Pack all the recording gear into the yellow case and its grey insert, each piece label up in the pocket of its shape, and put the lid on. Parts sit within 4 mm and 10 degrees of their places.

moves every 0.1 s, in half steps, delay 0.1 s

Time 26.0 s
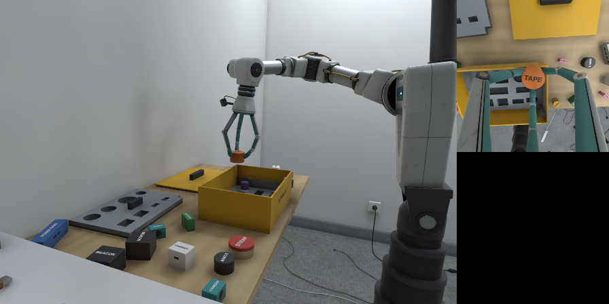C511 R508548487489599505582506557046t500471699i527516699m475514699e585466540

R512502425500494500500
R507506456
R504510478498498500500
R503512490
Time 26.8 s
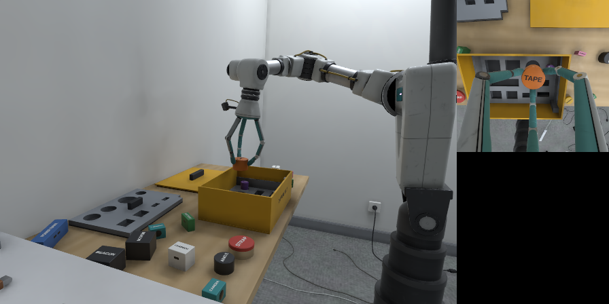C511 R510551475489599504579506561046t500471699i527516699m475514699e578466535

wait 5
R500498498
R500498498502500500500
hold
hold
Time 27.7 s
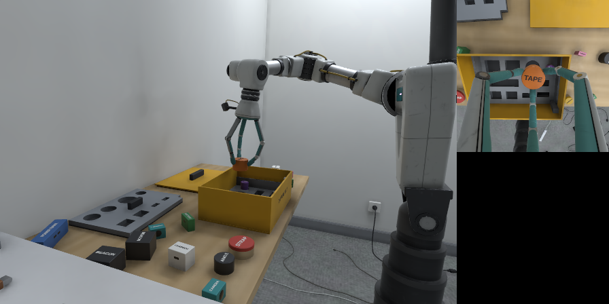C511 R510551475489599504579506561046t500471699i527516699m475514699e578466535

R498506498500500498500
R496518498500500496500
R494540495501500494500
R494560495501500494500
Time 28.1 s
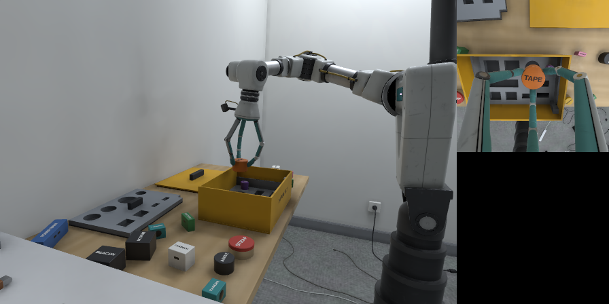C511 R509552475490599505579505561046t500471699i527516699m475514699e577466535

R496572496
R498574496
R500566496
R502556498e492524499
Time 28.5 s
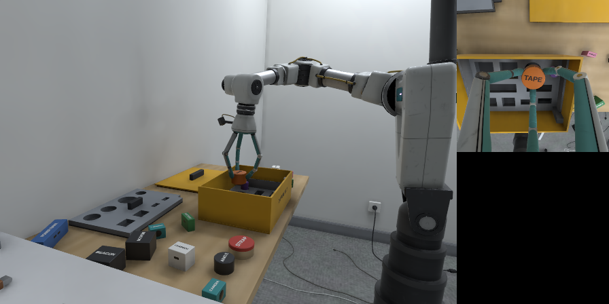C511 R508564475493600505579503561046t500471699i527515699m475514699e573472534

R500540498
R502528498
R502516498
R500508498
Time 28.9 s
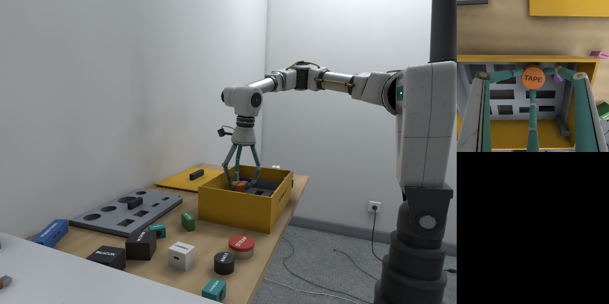C511 R508573475493600505579503561046t500471699i527515699m475514699e572476534

hold
hold
hold
R500500498
R502504498
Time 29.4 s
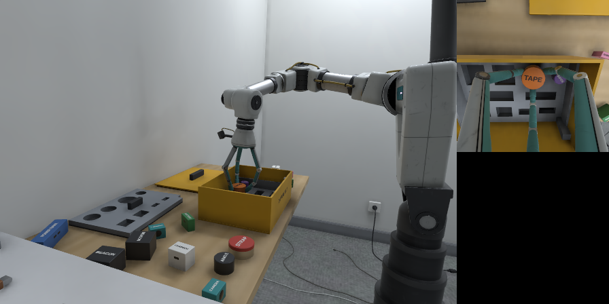C511 R508574475493600505579503561046t500471699i527516699m475514699e572476534

R502508498
R500510498
R500508496
R500504496t500508498i490493497m510493497
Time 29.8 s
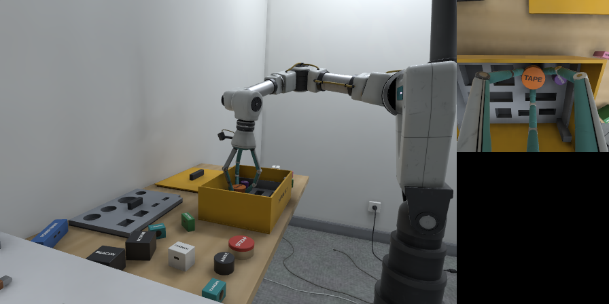C511 R509576475493600505579503561046t500471699i527516699m475514699e572477534

Rt500503499i497498499m503498499
Rt500499500i501500500m499500500
Rt500499500i501501500m499501500
Rt500498500i502501500m499501500
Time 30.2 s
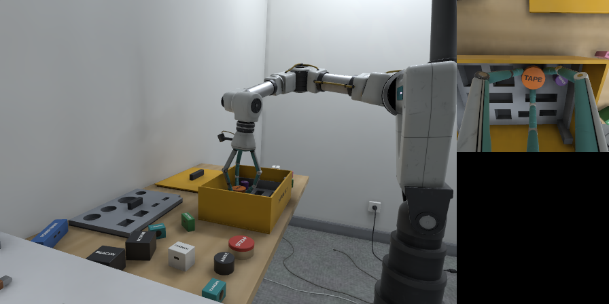C511 R508576475493600505579503561049t500469699i528516699m474515699e571478534

Rt500498500i502501500m498501500
Rt500496500i503501500m497502500
Rt500497500i502501500m496502500
hold
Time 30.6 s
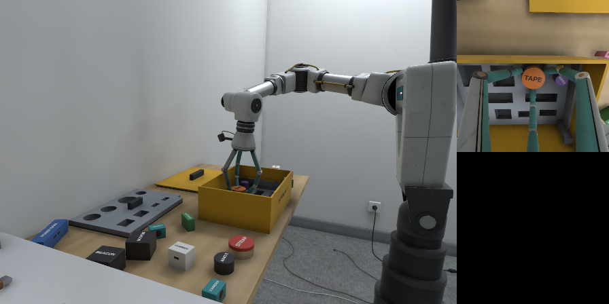C511 R508576475493600505579503561056t500466699i530518699m471517699e571478534

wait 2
R500492498t500499500
R502480498
R510452503502494498500
R521426512502486496500
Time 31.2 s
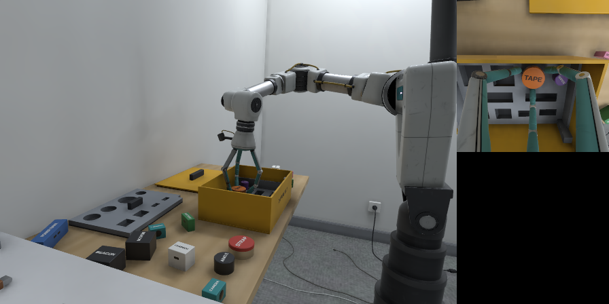C511 R508575475493600505579503561058t500464699i531518699m469518699e572477534

R543404531503470490500
R567400548506454485500t500502500i498499500m503499500
R590416564506438479500t500507500i493496500m507496500
R603442574505428476500t500511500i490494500m510495500e585482548
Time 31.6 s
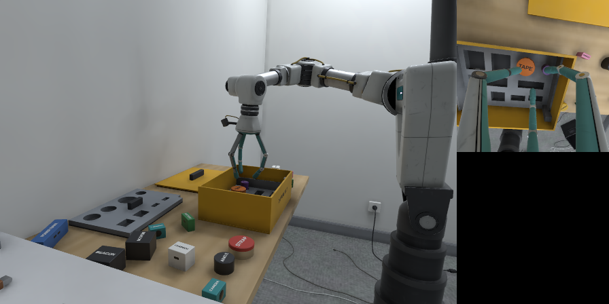C511 R515561480496600506569498572058t500464699i531518699m469517699e579471538

R608470578503422474500t500501500i498499499m503499499
R610488580501422472500t500505499i493496498m508495498
R612502581499422472500t500503500i498499500m502499500
R610510580497424472500t500503500i497498500m503498500
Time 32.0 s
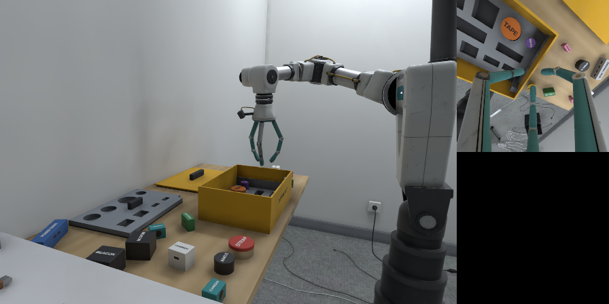C511 R534554494507599509529490595042t500471699i523514698m478513699e594469546

R604524576495430473500t500505499i493496499m507496499
R593536567495438475500t500499501i501500501m500500501e579528529
R575546552496456481500t500503500i497498500m504498500
R556546538499472488500t500499501i504502501m495503501
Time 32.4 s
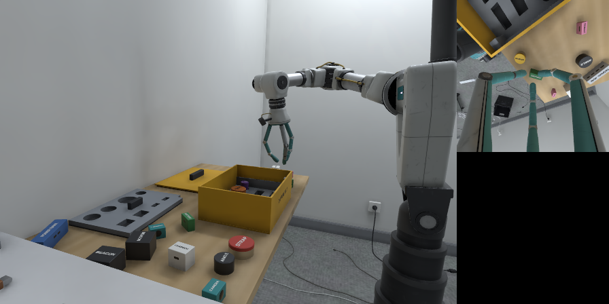C511 R553557508518598511485491599028t500477698i517510698m484509698e610474553

R534542522
R519536510i503502501
R506528503500498500500
R502520498
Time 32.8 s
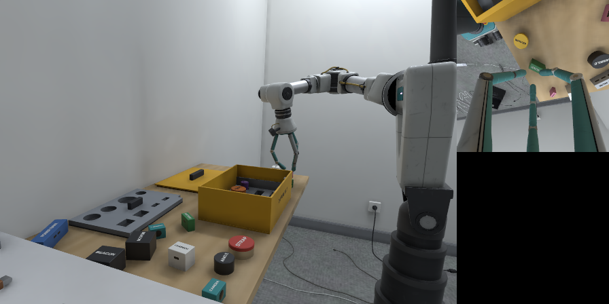C511 R561565513521597513473493596034t500476699i521512699m479512699e616478555

R500512498500500500500
hold
hold
R500498496
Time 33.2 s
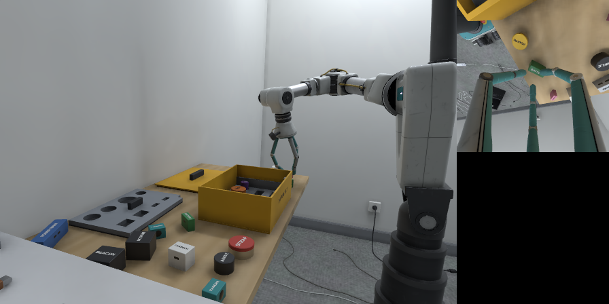C511 R561568514522597513472493596035t500476699i521512700m479512699e616479555

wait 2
R502506498
R502514496500498500500
R502530496
R500540496500496500500
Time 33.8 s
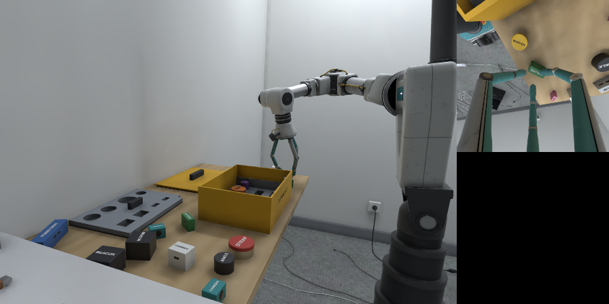C511 R561570514521597513472493596035t500476699i521512700m479512699e615480555

R500542496
R500534498
R500522496
R500510498t500502500i497499500m502499500
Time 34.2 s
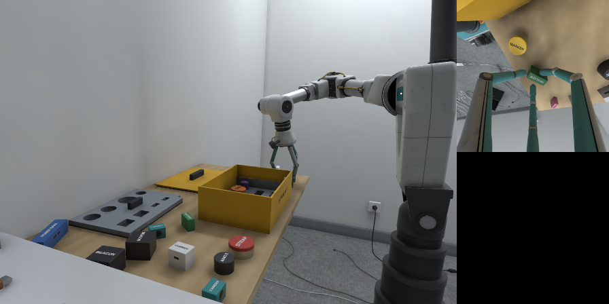C511 R561577513521597513471494595035t500476699i521512700m479512699e614483555

Rt500504500i495497500m504498500
Rt500504500
Rt500504500i496497500m504498500
Rt500504500i496497500m503498500
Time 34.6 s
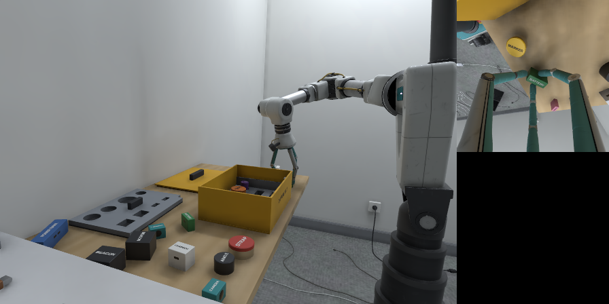C511 R561578513521597513471493595027t500480699i517510700m482511699e614484555

Rt500504500i495497500m504498500
Rt500501500i498499499m501499500
Rt500504498i493496497m506496498
Rt500506498i491495496m509495497
R502492498t500507498i490495497m510495497
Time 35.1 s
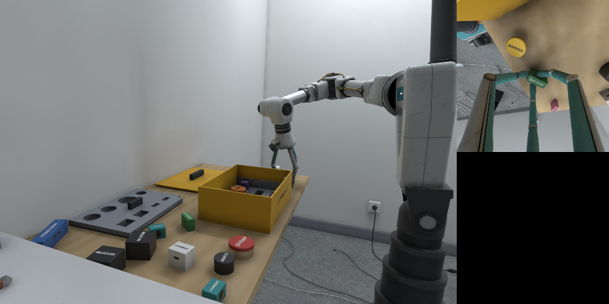C511 R561578513521597513471493595023t500482699i515508700m484509700e614484555

R500480496i491495497
R499452492500502500500e508476499
R494422485500506500500t500504499i492496498m507496498
R480392462500518500500t500503499i493497498m506496498
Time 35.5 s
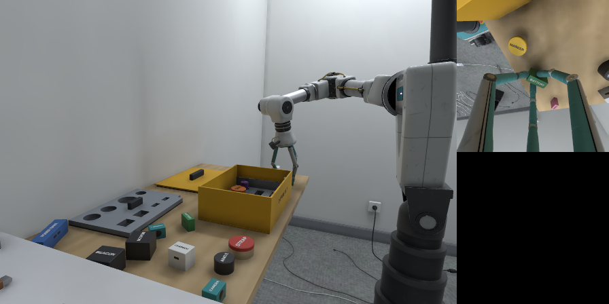C511 R561576513521597513471494595021t500484699i515508699m485509699e614482555

R465378436500532500500
R448386410500548498500m506497498e425448468
R438406391500558498500t500504499e412450462
R431440380500566498500t500505499m507497498e402462455
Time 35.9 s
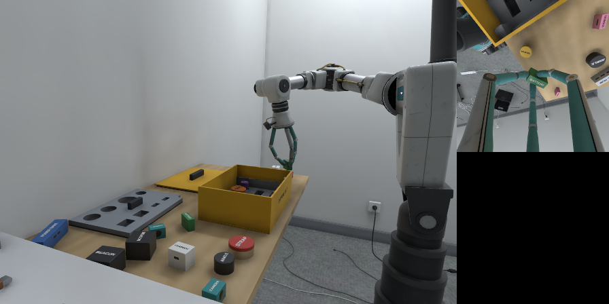C511 R556556504523597509487494599021t500483699i515508700m485509699e607474552

R431468378500566500500i491496497m508496497e405480453
R436488386500558500500t500506499m509495497e414486454
R445494399500546502500
R460500421500530502500t500506498i490495497
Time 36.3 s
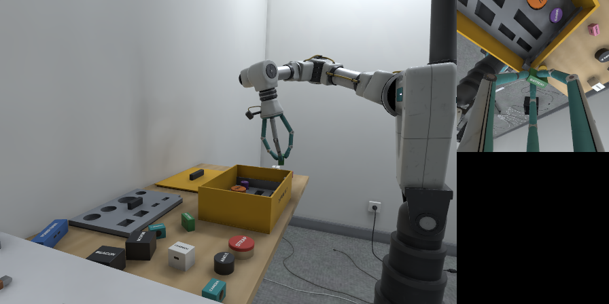C511 R544549483526597500525493597021t500484699i515508700m485509699e589468543

R474504445t500503499i493497498m506497498
R485508470
R494510485
R499510494
